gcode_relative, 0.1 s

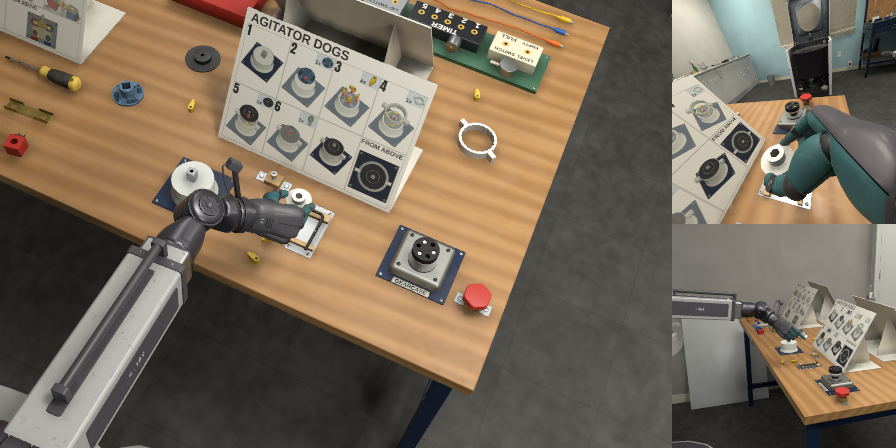R 704 42 152, 77 13 -62, 16 -99 -1, 23, tips 15 13 122, 16 71 123, 7 32 71, -8 28 65, -17 31 57. Camera 64 -391 1377, 45 25 -86, 58 -81 7

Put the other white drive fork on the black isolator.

G91 G1 X4.3 Y-23.4 Z-3.5 A0.1 B0.0 C-1.1 S8.1
